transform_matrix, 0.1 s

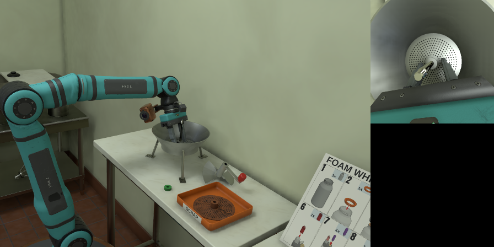R 499 49 104, 20 -33 -92, -87 -50 -1, 44. Camera 67 -1234 725, 31 88 -37, 95 -30 7
matrix: 0.458 -0.866 0.201 0.499 -0.799 -0.500 -0.333 0.049 0.389 -0.008 -0.921 0.104; gripper: 0.044

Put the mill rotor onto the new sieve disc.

matrix: 0.458 -0.866 0.201 0.499 -0.799 -0.500 -0.334 0.049 0.389 -0.008 -0.921 0.114
